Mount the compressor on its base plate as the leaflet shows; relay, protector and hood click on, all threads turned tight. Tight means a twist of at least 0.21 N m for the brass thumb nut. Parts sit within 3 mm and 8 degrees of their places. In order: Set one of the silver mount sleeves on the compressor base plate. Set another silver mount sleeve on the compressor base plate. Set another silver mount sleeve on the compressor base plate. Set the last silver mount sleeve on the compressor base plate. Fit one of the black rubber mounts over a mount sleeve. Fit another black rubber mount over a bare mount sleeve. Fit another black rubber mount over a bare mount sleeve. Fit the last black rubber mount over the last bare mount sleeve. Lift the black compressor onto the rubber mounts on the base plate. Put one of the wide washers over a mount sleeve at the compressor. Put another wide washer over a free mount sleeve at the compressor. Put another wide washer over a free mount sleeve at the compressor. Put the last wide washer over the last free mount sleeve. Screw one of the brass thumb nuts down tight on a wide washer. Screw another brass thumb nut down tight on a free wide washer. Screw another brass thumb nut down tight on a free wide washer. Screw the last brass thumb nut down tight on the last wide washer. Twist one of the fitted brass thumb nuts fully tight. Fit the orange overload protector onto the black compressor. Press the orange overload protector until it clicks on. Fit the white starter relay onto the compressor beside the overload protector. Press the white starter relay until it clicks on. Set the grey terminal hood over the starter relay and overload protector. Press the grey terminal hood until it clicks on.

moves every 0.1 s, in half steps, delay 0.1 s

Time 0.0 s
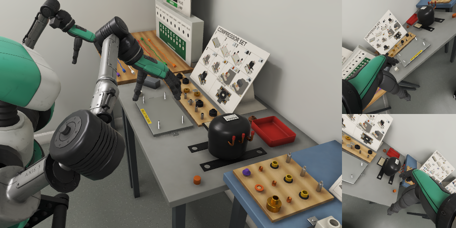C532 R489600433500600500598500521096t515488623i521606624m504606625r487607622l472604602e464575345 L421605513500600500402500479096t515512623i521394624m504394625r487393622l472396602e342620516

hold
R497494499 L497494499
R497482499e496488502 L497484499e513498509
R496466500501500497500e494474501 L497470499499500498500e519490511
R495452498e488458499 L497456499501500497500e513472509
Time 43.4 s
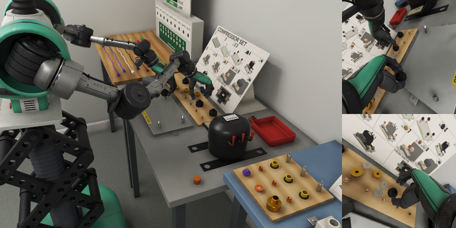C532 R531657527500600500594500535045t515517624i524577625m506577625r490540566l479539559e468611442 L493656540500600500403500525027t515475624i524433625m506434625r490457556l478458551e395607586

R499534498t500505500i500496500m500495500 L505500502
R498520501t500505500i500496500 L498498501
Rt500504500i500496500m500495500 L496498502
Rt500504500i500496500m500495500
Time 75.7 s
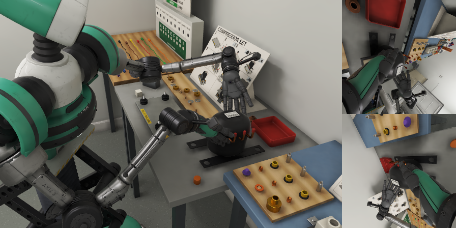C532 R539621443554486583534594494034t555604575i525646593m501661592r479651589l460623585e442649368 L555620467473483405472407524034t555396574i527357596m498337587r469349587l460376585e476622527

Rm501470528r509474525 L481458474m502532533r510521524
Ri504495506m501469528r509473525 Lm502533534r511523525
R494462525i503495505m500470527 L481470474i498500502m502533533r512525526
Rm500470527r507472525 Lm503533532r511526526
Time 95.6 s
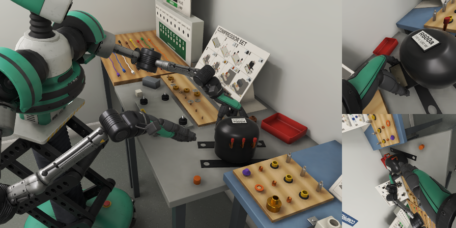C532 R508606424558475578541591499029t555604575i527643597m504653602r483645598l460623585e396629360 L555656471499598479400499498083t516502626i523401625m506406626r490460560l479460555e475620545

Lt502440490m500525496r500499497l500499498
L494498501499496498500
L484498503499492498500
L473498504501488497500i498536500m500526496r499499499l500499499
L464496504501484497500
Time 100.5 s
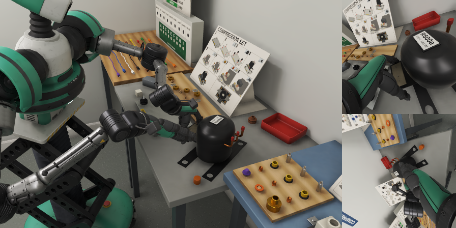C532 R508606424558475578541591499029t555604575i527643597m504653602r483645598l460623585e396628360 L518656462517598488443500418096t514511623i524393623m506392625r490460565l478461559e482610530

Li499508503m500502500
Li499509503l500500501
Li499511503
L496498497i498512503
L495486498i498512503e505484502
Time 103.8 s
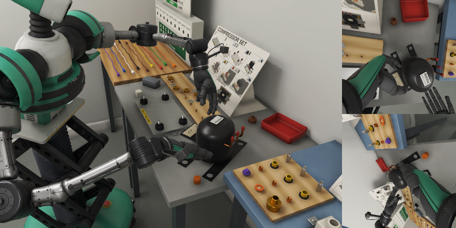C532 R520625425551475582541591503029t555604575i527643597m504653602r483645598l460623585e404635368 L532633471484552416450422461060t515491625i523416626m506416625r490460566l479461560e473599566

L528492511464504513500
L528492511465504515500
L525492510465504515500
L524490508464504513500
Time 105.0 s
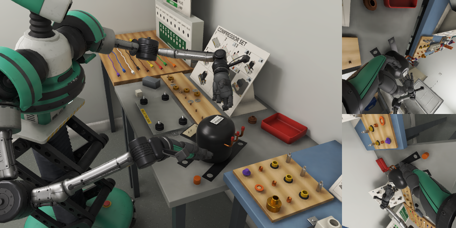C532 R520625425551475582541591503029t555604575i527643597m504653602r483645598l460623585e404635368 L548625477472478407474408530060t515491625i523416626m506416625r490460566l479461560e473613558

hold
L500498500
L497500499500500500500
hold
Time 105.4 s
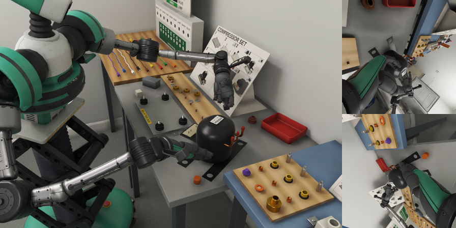C532 R520625425551475582541591503029t555604575i527643597m504653602r483645598l460623585e404635368 L548625477471475407475409532060t515491625i523416626m506416625r490460566l479461560e474614556

hold
Lt505498500i500497500m500499500
Lt531481498i501481497m500488502r500500505l500500501
Lt551457486i502465491m500464498r499493531l499500514
Lt549436468i502455480m499450490r495453553l492480539
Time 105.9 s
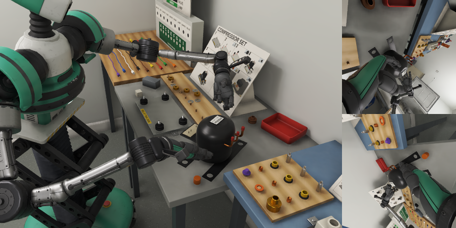C532 R520625425551475582541591503029t555604575i527643597m504653602r483645598l460623585e404635368 L548625477471475407475409532061t525487625i524410625m506413626r490460567l479461560e474614556

Lt518429455i502462476m498453482r493402529l482439538
Lt489443461m498472484r494409503l480421511
Lt482468477i501490490l486438487
Lt488488492i500496495m500491491r500486490l497474485
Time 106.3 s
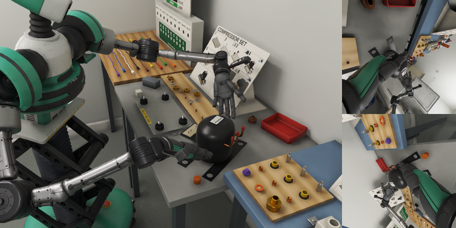C532 R520625425551475582541591503029t555604575i527643597m504653602r483645598l460623585e404635368 L548625477471475407475409532035t569409582i526361602m504356611r483375613l462406604e474614556

Lt494497500m500493493r499491492l501492493
R503504505 L499502498l501497496
R506512513 L495506494
R510514522 L490508483t499500500l500498498
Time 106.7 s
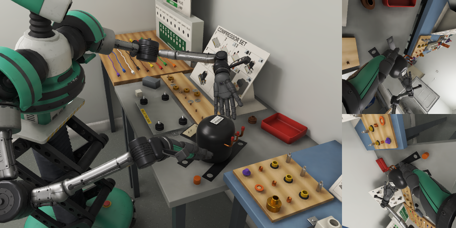C532 R520625425551475582541591503029t555604575i527643597m504653602r483645598l460623585e404635368 L548625477471475407475409532029t556396575i526357597m504347603r482356599l460378586e474614556

R516512528 L484508476t501500499r500500499l500498498
R516506530 L482508471t500500499
R515502531 L482504471r501500500l500499498e498500505
R512500530 L482500471r500501500l500499498
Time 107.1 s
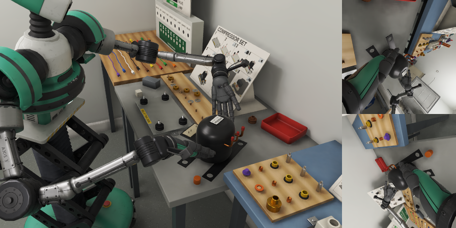C532 R523628430551475582541591503029t555604575i527643597m504653602r483645598l460623585e407637371 L545627472471475407475409532029t556396574i526357597m504347602r482357600l460377586e473615557

R509500529 L482498476
R508498530m499500500 L481500478r500497496l500498498
R507500534m497500501 L479500475r499497496
R509500538m496498503 L479500470r497498496
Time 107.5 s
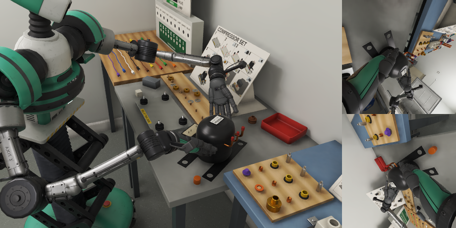C532 R525628434552477582540592500031t555604575i527643597m507657597r483647594l460623585e410637373 L542627468472477407473408530030t555396574i526357597m506345600r485357600l460378587e472615559

R510500540m495496506 L476502465m496504504l499499498
R509500538511498495500m494494509r500495506 L477504467r496503503
R507502534i499500500m494492511r500494508 L481506469m494505506r495504503
Rm493491513r500492510 Lm494505507r495504503l500499499
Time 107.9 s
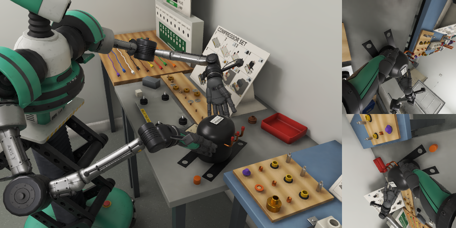C532 R526628437554482582538592495034t555604575i528644596m510661591r482651588l460623585e412636373 L540626466473482405470408526032t555396574i526357597m510342595r486352594l460377586e471614560

Rm492488515r500491512 Lm493506508r494505503
Ri498499501m492488516r500490513 Lm493507509r493505503
R507500528m491486517r500490513 L488504475i500501501m492508510r493504502l500499498
R507498532i499499501m491485517r501489513 L487504473m491509512r495503501
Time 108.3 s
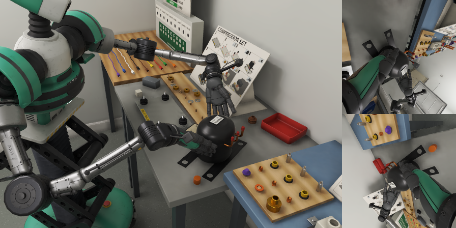C532 R526629437555484582537593493033t555604575i527644596m510660593r482650590l460623585e413636373 L540627465473483405470408525033t555396574i527357596m510341593r483352592l460377585e471614561

R507494534m490484518r501489513 L485500474m491511514r496504504
R507488534m489483518r501488514 L485494474m490512516r498505505l500499499
R507482532r502487515 L488488475i499501502m489513517r499505507
R505474533i501500500m488482518r503486516 L489482477m489516519r500506508l500498498
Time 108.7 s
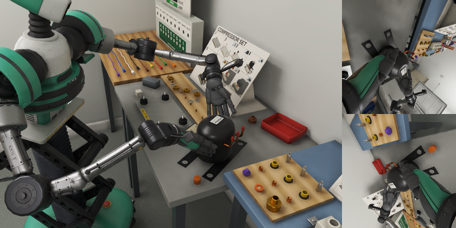C532 R526629437555486582536593492032t555604575i526643597m508659595r480649591l460623585e413636373 L540626465474483405470408525034t555396574i527356595m509339591r479351590l460378587e471614561

R505468533m488481519 L487476477m488520522r501506509l499498498
R503460534r505483519 L484470476m489521523r501507510
R500454533m489480520r506481520 L484462476i499501502m490521523
R499448534m490479522r507479522 L482458477r503508512l500501501
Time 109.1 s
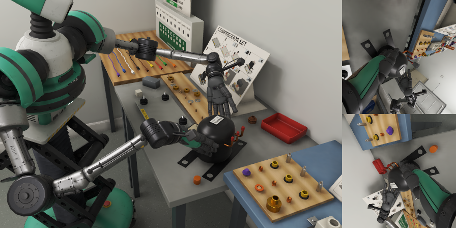C532 R527627437555486582535593492033t555604575i527643597m505660592r477651589l460623585e414635373 L541625464473483405471407524034t555396574i527356596m504338590r476350589l460376584e472613560

R500450533m491477524r508478523 L481456478m494523525r504509512
R500448533m492475525 L481450478m495525527r506511515
R499438529r509478522 L481442478m496526529r508512516
R496430529m495473527r512478523 L477436475m497527530r509514518
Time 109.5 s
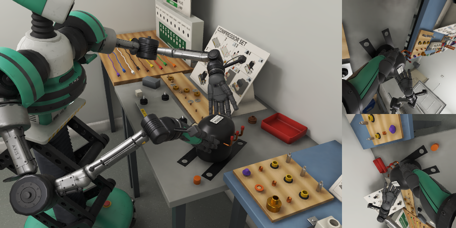C532 R528624438554486583534594493033t555604575i527643597m501661591r474650590l460623585e416635373 L541622465473484405472407524036t555396574i527356596m500336586r474347585l460377585e472612561

R495432527m496471528r513478523 L474438475m497530532r510515520
R495440527m497470529r514477522 L474444473i499501501m498532533r509517520
R497448526m497468530r515476523 L475450472i498501501m499533534r510517521
Rm498468530r516475524 L476460474i498501501r510519522
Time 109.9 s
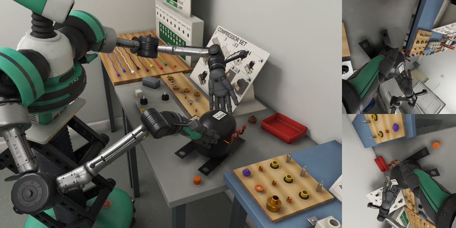C532 R527619438554485583534594494033t555604575i527643597m499661591r474649591l460623585e417633373 L542618465473484405473407523035t555396574i528356597m500337587r476348587l460377585e473610561

R498458528r517474523 Lm500533533r511520522
Rm499468530r518473523 Li497500499m500533532r511520522
Rm499468529r518473523 Li497499498m500532532r512521522
Rm500469529r518472523 Li496499498m500531531r511522522
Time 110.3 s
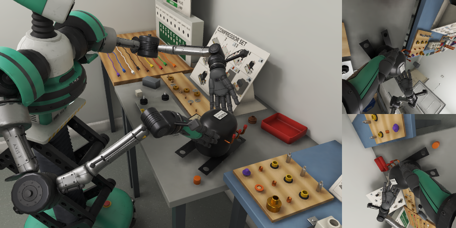C532 R527619438554486583533594494033t555604575i527643597m501660593r476647594l460623585e417633373 L542617465473484405472407523034t555396574i529358599m503338590r480349589l460377585e473610561

Rm499469528r518472522 Li496499497m499531530r511523523
Rr518472522 Li495499497r510524523
Rm497469528r517471522 Li495499496r509526524
Rr516472522 Li494498495m497531529r509527524
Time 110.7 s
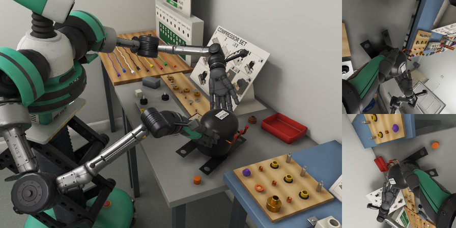C532 R527620438555486583533594494032t555604575i527643597m506659594r482647595l460623585e417633373 L542617465474485405472407523033t555396574i528357598m505339592r483351592l460377585e473610561

Li496498495m497531529r508528524
Rm495469528 Li498499496r506528524
Rr512472521 Li502501502r505528523
Ri498499501r511473521 Li503503505r500528522
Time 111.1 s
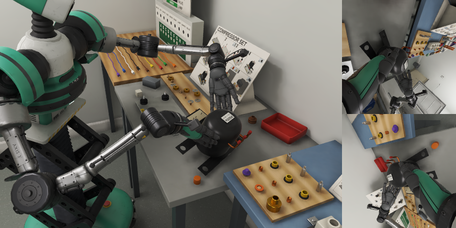C532 R527619437555486582533594494033t555604575i528644596m503659594r488646596l460623585e417633372 L542617465474485405472407523034t555396574i523355592m506340593r489353595l460377585e473610561

Ri498498502 L472466469i503502504m495530527r499528522
Rm499469528r510473521 Li501502503m495530527r498527521
Rm500469528r509473521 L472466469i501500501r498527521
Ri497498503r508472521 Lm495529526r500526520
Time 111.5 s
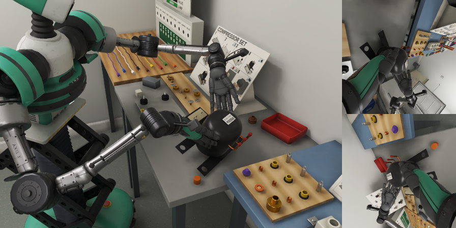C532 R527620437555487582533594493033t555604575i528645594m502659594r489646596l460623585e417633372 L542617465474485405471407522032t555396574i526357597m505342595r488356598l460377585e473610561

Rr507472521 Li500499500
R499458534m501469528r506472522 L472472469r499525519
R499466534i497496505 L472480469r499524518
R499472534m502469528r505473521 L472488469r498523518
R499478534i497496505 L471494467i500500499m497529525r498522517
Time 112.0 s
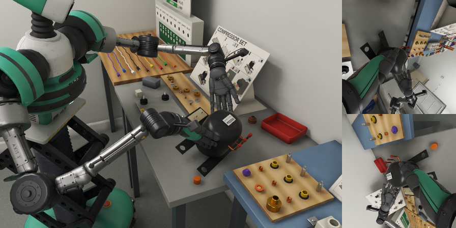C532 R527620437556487582533594493033t555604575i528645595m502659594r488646596l460623585e416633372 L542617466474485405471407522032t555396574i526356597m504343597r487358600l460377585e473610561

R503484534m503469527r504473521 L475500466m497529525r497521516
R505488533i497497503m503469526r504474520 L476502463i500500499m497529524
R507490534m503469525r503475519 L477504462m498529524r499519515
R509492533i499499501m503470524r503476518 L478506459r503518514
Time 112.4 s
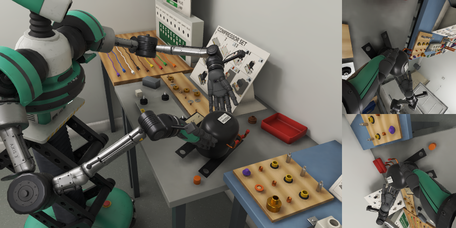C532 R526623437556487582533594492030t555604575i525642599m503655599r486643600l460623585e415634373 L541620467474487404470407521031t555396574i526357596m503345600r480360602l460377585e472611561

R509494533i501501499r502477517e499522521 L480504459r503518514
R508492531i502502497m502473523r503478517 L479500457m498529524r504518514e503526474
R505484533i502502497m500473522r503478517 L479488457m498529524r508517514
Rm499473522r502480516 L477486458m498529524r509516513
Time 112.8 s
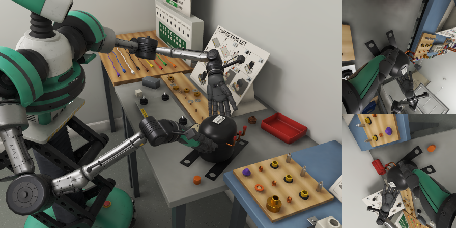C532 R527627437556487582534594491028t555604575i525641599m506653602r484642600l460623585e414635372 L542625467475487404471406520031t555396574i526357596m504345599r476360603l460377585e472612561

Ri501501499r501480515 Lm497529524r509514512
Rm497474521 Lr507514511
Rm496475520r500481514 Lm495529523r507513510
R506480535r500482514 L478486459r508512510
R502486532m495476520r499483513 L481492465m494529523r508511509
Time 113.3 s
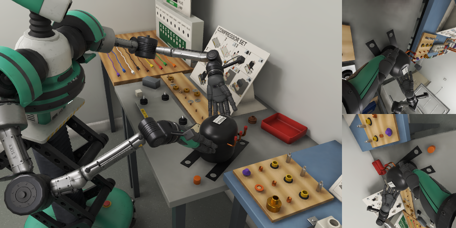C532 R526628437556487582535593491029t555604575i527643597m508652603r485641602l460623585e414635372 L541626467474488404471406520030t555396574i526357596m507345600r478361603l460377585e472612561

R500492527r499484513 L484498470m493528523r509510508
R496496520m494477519 L487502477m492528522r509509507
R494500512m494477518r500489509 L490504485r509507506
R492502506m493480515r500492506 L496504491m491525519r509505504
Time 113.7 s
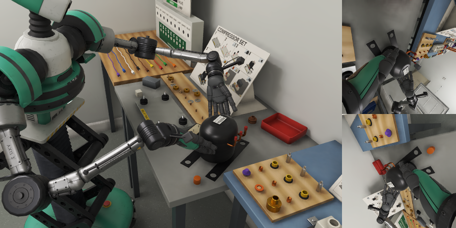C532 R525628436556485582536593492027t555604575i527643597m508649607r483636606l460623585e412635372 L542627468474486404471407521029t555396574i526357596m509349604r481364606l460377585e471613561

R490500498m493483513r501496503 L499502498m490523517r508501501
R487496491m492486510r501500500 L503496505m490523516r507498498
R483490484m492488508r501501499 L506490513m489517512r503496497
R479484479m495491505r500510491 L507482519m491514509r497493494
